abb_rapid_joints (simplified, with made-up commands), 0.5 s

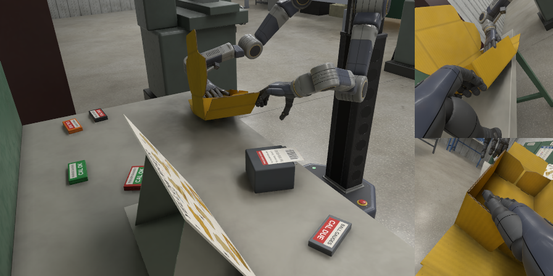R joints 12 51 -20 29 75 -89 -91, 558 -83 806, -15 38 -92, 9 93 37, 29, tips 57 103 75, 26 140 101, 5 154 102, -17 145 98, -39 121 87. L joints 33 36 -4 74 65 -107 -77, 503 254 908, 13 -35 -93, -32 87 -37, 64, tips 15 -7 125, 21 -86 126, 4 -87 125, -14 -91 121, -28 -89 109. Torso joints 573. Base. Camera 1118 1178 1380, -33 -82 -46, -91 40 -6
T_ROB_R: MoveAbsJ [11.7,51.1,-20.2,28.9,74.6,-89.4,-91.5], v10, fine, tool0;
T_ROB_R: g_MoveTo 28.6;
T_ROB_R: Set_thumb [56.8,103.3,74.7];
T_ROB_R: Set_index [26.2,140.3,101.0];
T_ROB_R: Set_middle [4.6,153.5,101.7];
T_ROB_R: Set_ring [-17.4,144.8,97.8];
T_ROB_R: Set_little [-39.3,121.3,87.2];
T_ROB_L: MoveAbsJ [32.7,35.6,-3.5,73.9,64.6,-107.2,-77.3], v10, fine, tool0;
T_ROB_L: g_MoveTo 64.3;
T_ROB_L: Set_thumb [14.9,-7.2,124.6];
T_ROB_L: Set_index [21.0,-86.4,125.6];
T_ROB_L: Set_middle [3.9,-86.6,125.3];
T_ROB_L: Set_ring [-13.5,-91.4,121.4];
T_ROB_L: Set_little [-27.7,-89.0,109.3];
Set_torso [573.5];
Set_base [0.0,0.0,0.0];

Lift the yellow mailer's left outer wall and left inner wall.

T_ROB_R: MoveAbsJ [10.2,52.9,-20.3,22.4,74.7,-89.7,-92.8], v60, fine, tool0;
T_ROB_R: Set_thumb [54.7,103.6,74.5];
T_ROB_R: Set_index [26.4,143.1,97.2];
T_ROB_R: Set_middle [4.6,152.6,102.5];
T_ROB_R: Set_ring [-17.4,145.0,97.6];
T_ROB_R: Set_little [-40.4,123.2,84.1];
T_ROB_L: MoveAbsJ [38.0,33.7,-0.7,69.6,66.8,-109.1,-84.6], v100, fine, tool0;
T_ROB_L: g_MoveTo 64.1;
T_ROB_L: Set_thumb [15.0,-7.0,124.6];
T_ROB_L: Set_index [20.9,-86.3,125.6];
T_ROB_L: Set_middle [3.9,-86.0,125.2];
T_ROB_L: Set_ring [-12.5,-87.4,121.4];
T_ROB_L: Set_little [-27.6,-89.4,108.2];
Set_torso [572.5];
Set_base [0.0,0.1,0.0];
